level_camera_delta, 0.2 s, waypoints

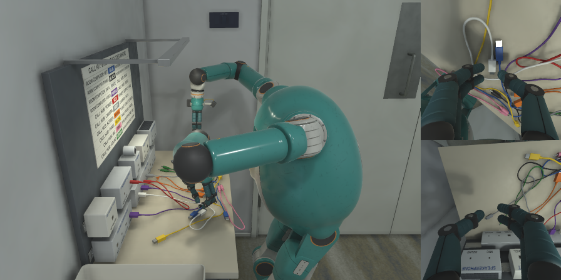R -66 499 1371, -4 100 0, -1 0 -100, 23, tips 0 -20 146, 12 19 146, -12 19 147. L -37 627 966, 2 100 2, -76 1 65, 23, tips 0 21 145, 12 -19 147, -12 -19 147. Base. Camera 682, 0 38 93, 100 1 0

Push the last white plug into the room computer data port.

R500500500500500500499t500500500i500500500m500500500 L510512512491497493499t500500500i500501500m500500500 B500500500
